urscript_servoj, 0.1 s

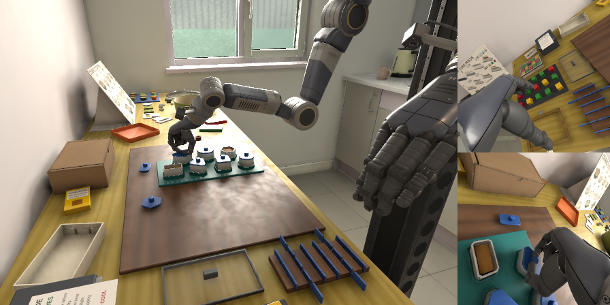R joints 4 27 0 76 -29 -79 52, 563 -325 912, 1 0 -100, 55 -84 0, 3, tips 18 33 106, 18 57 108, 7 45 62, -10 43 56, -22 42 51. L joints 71 48 -61 123 43 -98 21, 430 287 1099, 0 0 -100, -100 0 0, 96, tips 15 12 123, 21 -106 124, 4 -106 125, -13 -107 122, -28 -104 102. Torso joints 688. Base. Camera 745 477 1278, -36 -84 -41, -92 40 -1
servoj([0.0703, 0.4709, 0.0049, 1.3255, -0.5079, -1.3832, 0.9058]) # right
rq_move(248) # right
set_thumb([0.018, 0.033, 0.106]) # right
set_index([0.018, 0.057, 0.108]) # right
set_middle([0.007, 0.045, 0.062]) # right
set_ring([-0.010, 0.043, 0.056]) # right
set_little([-0.022, 0.042, 0.051]) # right
servoj([1.2405, 0.8342, -1.0619, 2.1415, 0.7565, -1.7092, 0.3688]) # left
rq_move(0) # left
set_thumb([0.015, 0.012, 0.123]) # left
set_index([0.021, -0.106, 0.124]) # left
set_middle([0.004, -0.106, 0.125]) # left
set_ring([-0.013, -0.107, 0.122]) # left
set_little([-0.028, -0.104, 0.102]) # left
set_torso([0.688])
set_base([0.000, 0.000, 0.0000])

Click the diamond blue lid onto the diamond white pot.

servoj([0.0708, 0.4651, 0.0053, 1.2927, -0.5076, -1.3580, 0.9202]) # right
rq_move(255) # right
set_thumb([0.018, 0.039, 0.103]) # right
set_index([0.020, 0.050, 0.104]) # right
set_little([-0.021, 0.041, 0.052]) # right
servoj([1.2323, 0.8380, -1.0618, 2.1343, 0.7549, -1.7080, 0.3720]) # left
set_base([0.000, 0.000, 0.0002])
